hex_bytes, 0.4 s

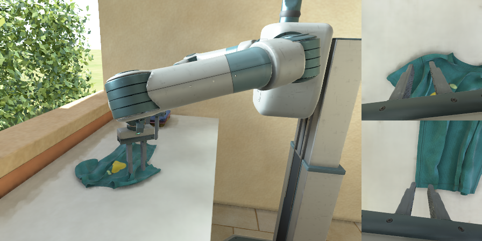R -128 478 1155, 0 100 0, -99 0 17, 29. L -153 478 833, 0 100 0, -88 0 -47, 38. Base. Camera 1339, 1 32 95, 100 -3 0

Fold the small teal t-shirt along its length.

80780496C800800800C597F5807967800800800B30800800800
